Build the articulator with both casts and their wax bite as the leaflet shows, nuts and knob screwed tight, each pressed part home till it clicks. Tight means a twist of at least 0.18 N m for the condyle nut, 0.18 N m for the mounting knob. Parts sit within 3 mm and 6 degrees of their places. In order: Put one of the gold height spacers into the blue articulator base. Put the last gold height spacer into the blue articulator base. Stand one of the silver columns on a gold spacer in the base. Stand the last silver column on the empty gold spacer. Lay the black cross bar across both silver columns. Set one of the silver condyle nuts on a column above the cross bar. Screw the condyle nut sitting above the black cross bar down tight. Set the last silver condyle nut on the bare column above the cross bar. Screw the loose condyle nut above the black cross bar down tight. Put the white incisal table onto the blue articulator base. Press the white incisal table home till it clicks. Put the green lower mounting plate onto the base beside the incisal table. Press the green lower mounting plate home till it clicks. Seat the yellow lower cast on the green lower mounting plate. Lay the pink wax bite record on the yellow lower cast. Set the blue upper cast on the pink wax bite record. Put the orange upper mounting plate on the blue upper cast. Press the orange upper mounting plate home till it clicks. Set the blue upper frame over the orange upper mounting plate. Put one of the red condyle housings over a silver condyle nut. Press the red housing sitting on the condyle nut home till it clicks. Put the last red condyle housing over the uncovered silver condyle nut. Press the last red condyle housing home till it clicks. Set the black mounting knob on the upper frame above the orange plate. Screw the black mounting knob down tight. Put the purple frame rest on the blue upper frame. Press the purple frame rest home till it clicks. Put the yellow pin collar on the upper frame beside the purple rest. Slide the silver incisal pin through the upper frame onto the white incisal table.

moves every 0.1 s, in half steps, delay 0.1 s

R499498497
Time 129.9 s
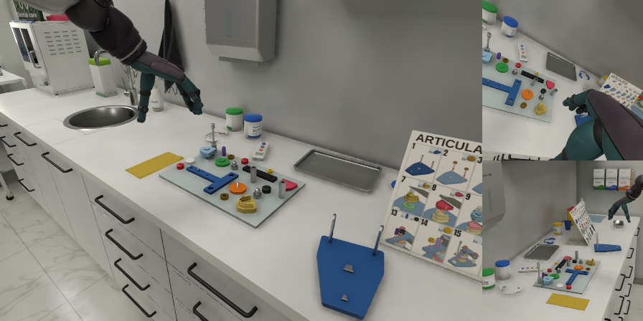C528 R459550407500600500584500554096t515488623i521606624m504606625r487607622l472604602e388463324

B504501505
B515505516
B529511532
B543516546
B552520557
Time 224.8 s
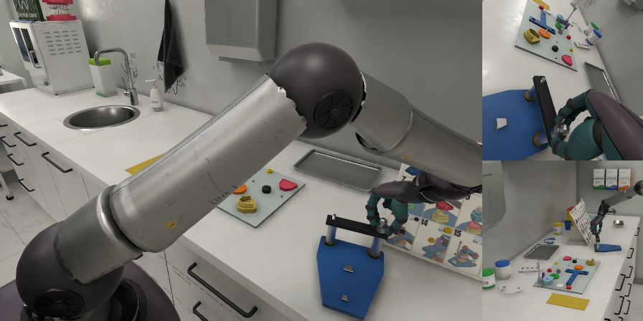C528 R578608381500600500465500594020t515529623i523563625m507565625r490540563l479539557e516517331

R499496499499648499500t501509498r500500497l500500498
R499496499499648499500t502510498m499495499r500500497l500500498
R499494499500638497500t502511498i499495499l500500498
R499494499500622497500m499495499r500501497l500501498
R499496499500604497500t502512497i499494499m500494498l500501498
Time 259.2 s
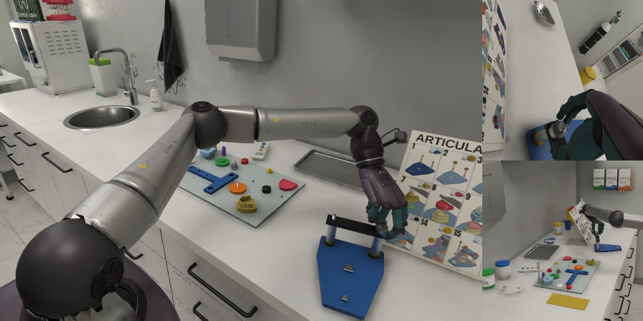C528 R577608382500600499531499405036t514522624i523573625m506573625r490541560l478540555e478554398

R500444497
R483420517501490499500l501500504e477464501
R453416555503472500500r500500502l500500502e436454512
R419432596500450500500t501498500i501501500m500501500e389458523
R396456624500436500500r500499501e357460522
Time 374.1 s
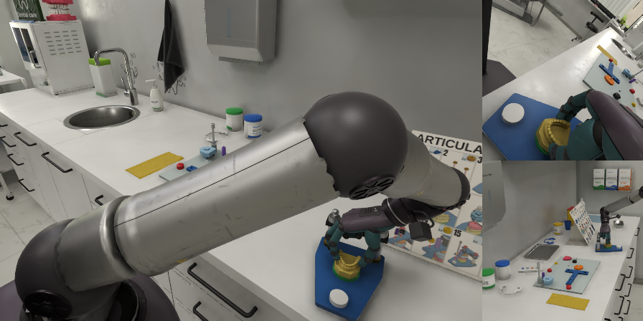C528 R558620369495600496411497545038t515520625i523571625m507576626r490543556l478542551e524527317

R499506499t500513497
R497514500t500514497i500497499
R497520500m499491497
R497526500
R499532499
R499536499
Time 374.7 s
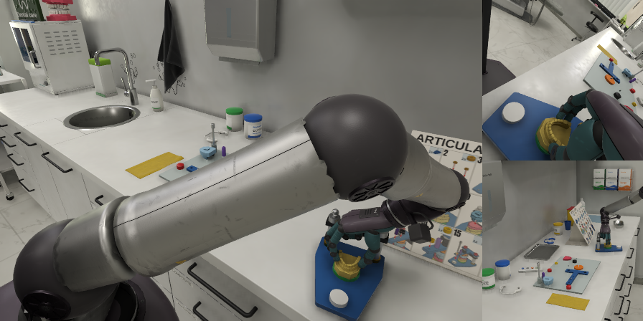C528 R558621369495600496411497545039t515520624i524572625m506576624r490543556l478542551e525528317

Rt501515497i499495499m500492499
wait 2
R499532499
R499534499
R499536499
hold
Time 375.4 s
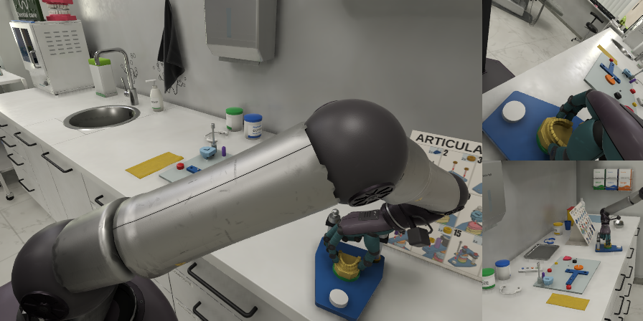C528 R557622369495600497411497545039t516519624i524572624m506576622r490543556l478542551e525529317

hold
R499520499
R500508497
R499500499
R499498499t500511499i500497500m500494501
R499498499t500504500i500499500m500498500
R499498499t500499500i500501500m500501499
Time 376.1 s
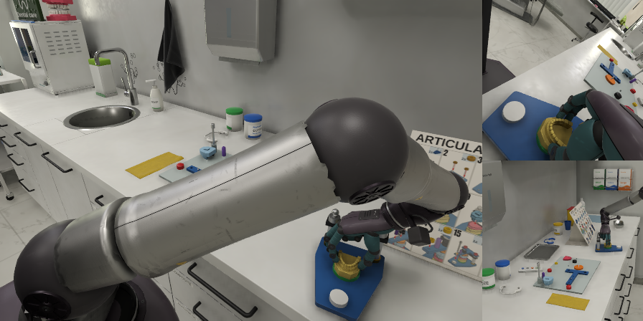C528 R558622369495600497411497545039t516519624i524572625m506576624r490543556l478542551e525528317

Rt500497500i500503500m500503499
Rt500495500i500505500m500504500
Rt500492500i500509500m500507501r500500503l500498504
Rr500499504l500499503
Rt499496500m500502501r500498507l501498506
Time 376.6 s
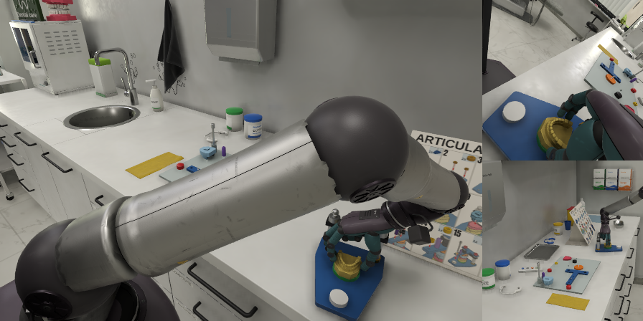C528 R558621369495600496411497545053t516513624i524580625m506583624r490542557l478541553e525528317

Rr500499504l501500503
Rm500499501r500500504l500500503
R497494500r500500502l500500502
R497464500r500500502
R498426504r500500502
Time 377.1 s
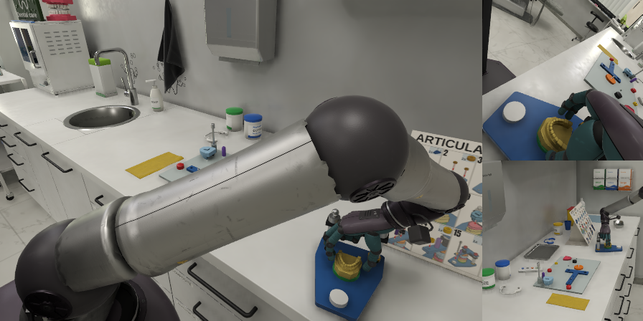C528 R558620369495600496411497545058t515510624i524583625m506583625r490541564l478540558e524528317

R493390522499506499500r500499502l500500501
R487374543499514499500t500495500i500506501m500506500
R482388564497536497500
R478414578497558497500l501499501
R476442585499574496500
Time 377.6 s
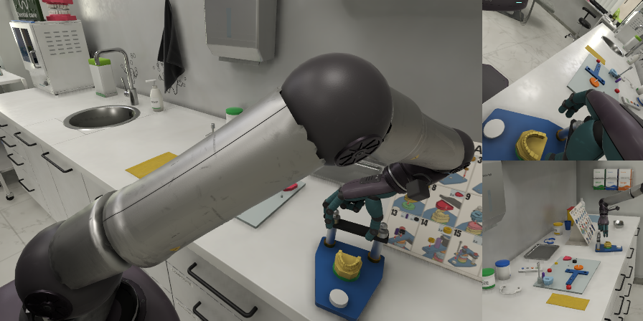C528 R556600377496600495418499558067t515506624i524588626m506589625r490540566l478539559e517517318

R475458589499582496500
R476468591499586496500
R476476593499586496500
R476484593499588496500
R474488595500588494500
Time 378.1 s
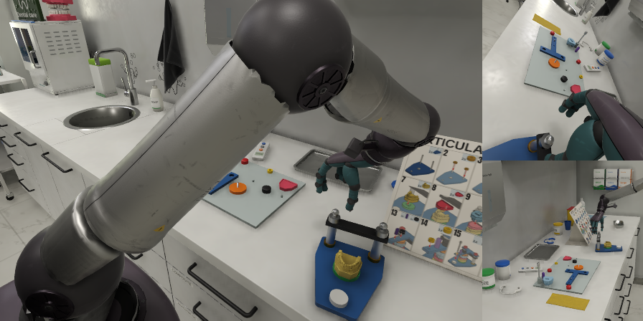C528 R552594395496600496461502592068t515505624i524588626m506589625r490540566l479539560e507505321

R474492595499588493500
R474496595499586493500
R476500596500586494500
R476504596500586494500
R476510596500586494500
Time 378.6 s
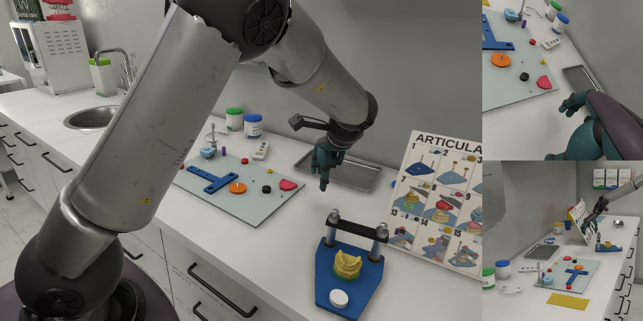C528 R548594412497600496513504599068t515505624i524588626m506589625r490540566l479539560e497498329

R474512595500586494500
R476514593502586493500e403496631
R476516593502584493500e398510635
R476520591502582493500e394528642
R478524589502582493500e385548650
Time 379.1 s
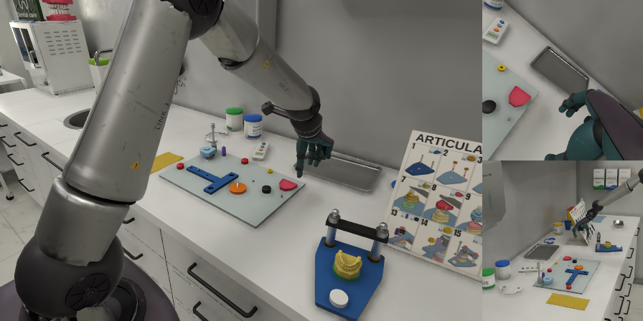C528 R543597430498600498565503576068t515505624i524588626m506589625r490540566l479539560e481495351

R479530588500584494500
R481534587500586494500
R481542584501586492500
R480552580501584492500
R480572571502568493500
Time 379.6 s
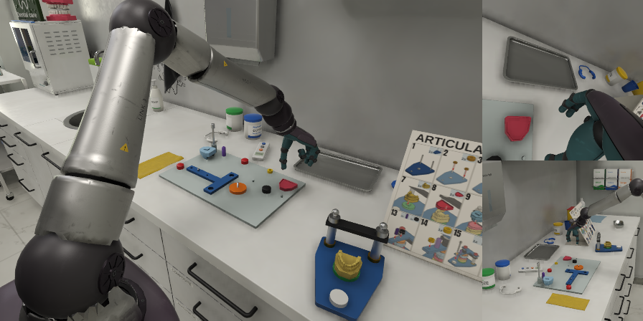C528 R539605448499600499597501525068t515505624i524588626m506589625r490540566l479539560e457512384

R482590558502548496500
R489580539500526497500
R493554519
hold
hold
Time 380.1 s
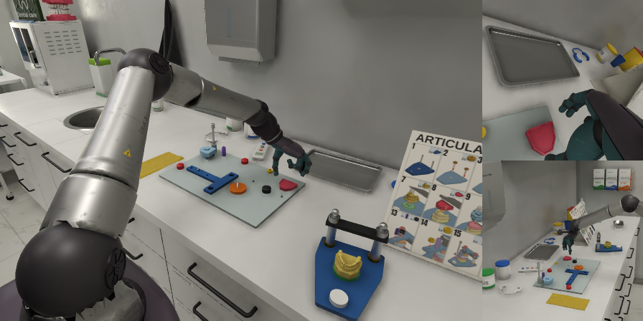C528 R537618456501600499600499504068t515505624i524588626m506589625r490540566l479539560e453528395

hold
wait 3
R503498497
R504498496
hold
hold
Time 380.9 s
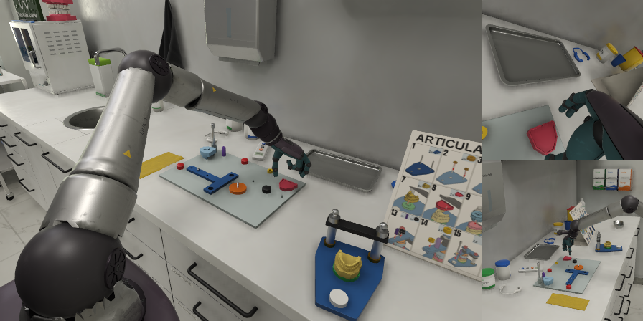C528 R537618456501600499600499504068t515505624i524588626m506589625r490540566l479539560e453528395

hold
R499528499501502499500
R496556501503504500500
R496566501
R497552500
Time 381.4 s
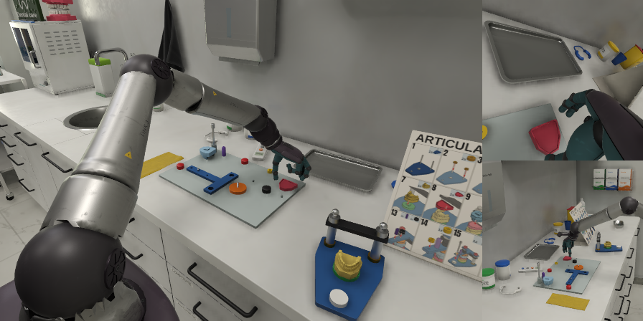C528 R537624457501600500600499502068t515505624i524588626m506589625r490540566l479539560e453532397

R499530499
R500516497t500506500i500496500m500494500
Rt500511500i500490500m500488500
Rt500505500i500490500
Rt500504500i500496500m500495500
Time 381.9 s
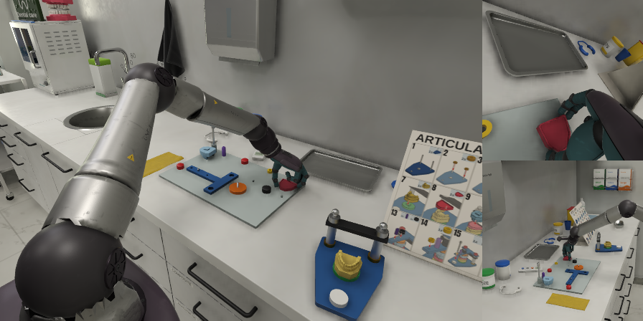C528 R537629457501600500600499502053t515512624i524581626m506580625r490540566l479539560e453534398

Rt500502500i500501500m500501500
Rt501507500i499500500m500500499r500500497l500501498
R500494497l500500497
R500466497i499497499m500497499r500500497
R500432494i500496499m500496500r500500497l500500498
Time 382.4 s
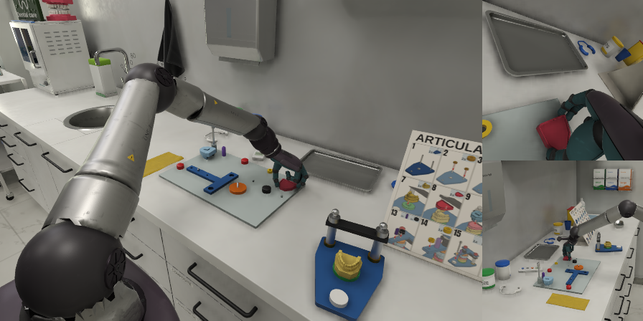C528 R537628457501600500600499502053t515513625i524582626m506581625r490540563l479539557e453534398

R502390485t500505499r500500497l501501498
R506364468i500497500l501501498
R515356439500498500500r500501498l500501498
R523366408500494500500
R530386380500492500500
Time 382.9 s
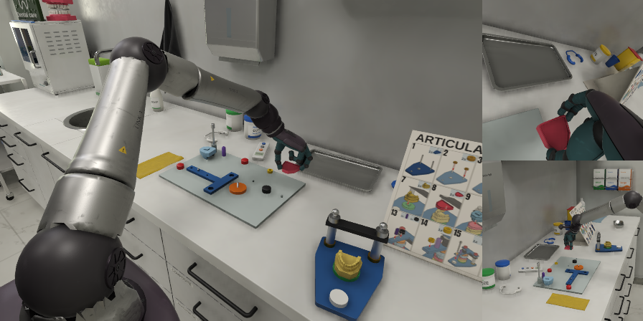C528 R538605450501600501600499503052t515513624i524581625m506580625r491541560l479540554e452518389

R534406360500490500500r499501499
R536428348500490500500
R537446339500490500500
R538464335499488501500
R539476332499488501500
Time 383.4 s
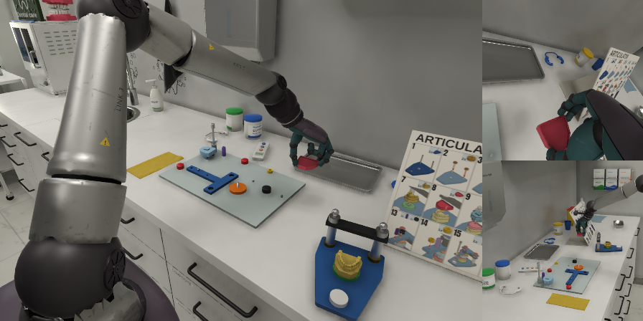C528 R545590422501600501600499510052t515513624i524581625m506580625r490541559l478540554e453499370

R540492331499488501500
R540504331500490500500
R539520332500490500500
R538536335500490500500
R537558342499490499500
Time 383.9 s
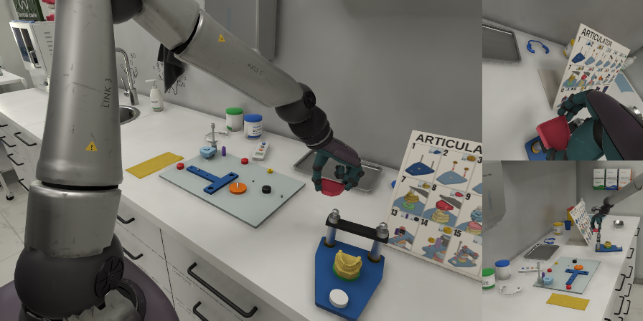C528 R553592390501600501599499517052t515513624i524581625m506580625r490541559l478540554e460489352

R533576356499490499500
R525594387
R518600420
R510578454
R503546476t499505500
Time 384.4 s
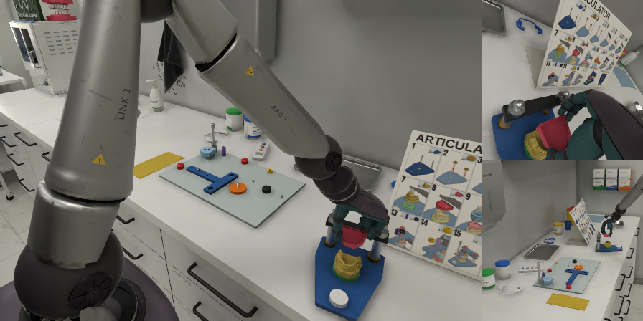C528 R558608369501600500598499522052t515513624i524581625m506580625r490541559l478540554e475491345

hold
hold
hold
hold
hold
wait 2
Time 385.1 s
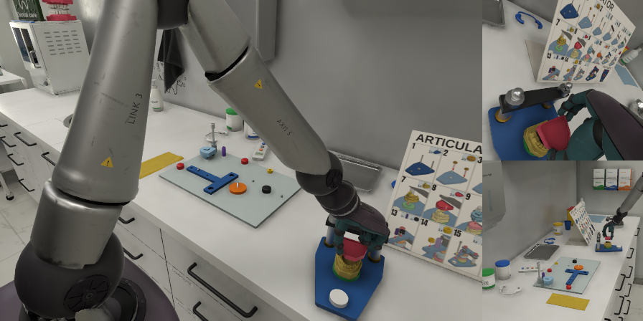C528 R559611368501600500598499522052t514513624i524581625m506580625r490541559l478540554e477491346

R497500500
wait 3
R499518501500502500500
R497536503497502500500
R497544503
R499536501499502499500
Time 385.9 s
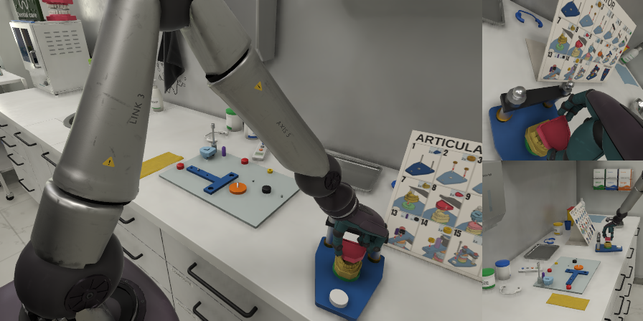C528 R558614369501600499598499521052t514513624i524581625m506580625r490541559l478540554e479494349

R499522499
Rt501506500i499498500
hold
hold
Rt501504500m501498500
